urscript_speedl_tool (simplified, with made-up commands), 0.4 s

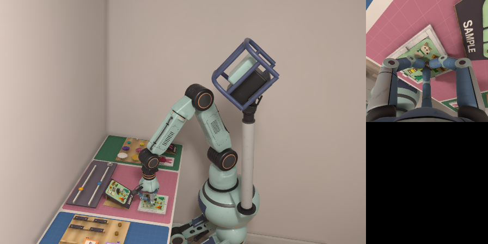R -55 977 1139, 6 99 8, -37 -6 93, 12, tips 0 -14 132, 13 7 133, -13 6 133. Base. Camera 1004, 5 43 90, 99 -11 0

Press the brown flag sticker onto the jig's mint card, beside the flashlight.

speedl(in_tool([0.002, -0.002, 0.025, 0.00, -0.01, -0.09]), a=5)
rq_move(255)
set_thumb([0.000, 0.000, 0.000])
set_index([0.002, -0.001, 0.000])
set_middle([0.000, 0.000, 0.000])
set_base([0.000, 0.000, 0.000])
